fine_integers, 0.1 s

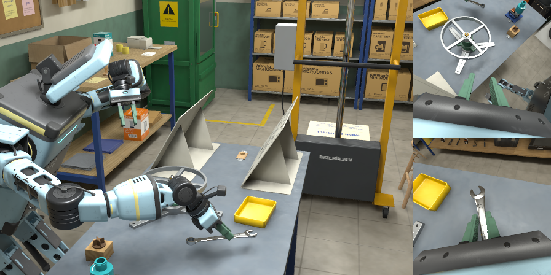R 750 -293 73, 61 22 -76, 34 -94 0, 17. L 360 112 269, 25 -52 -82, -90 -43 0, 34. Base. Camera 816 -1514 847, -10 93 -36, 99 10 0
75038,-29272,7265,-28007,-4849,-10367,1743,35988,11182,26919,23044,-14502,7333,3388,0,0,0

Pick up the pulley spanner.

72762,-27429,9432,-27002,-7087,-10078,676,35973,11187,26921,23049,-14504,7334,3388,16,13,0
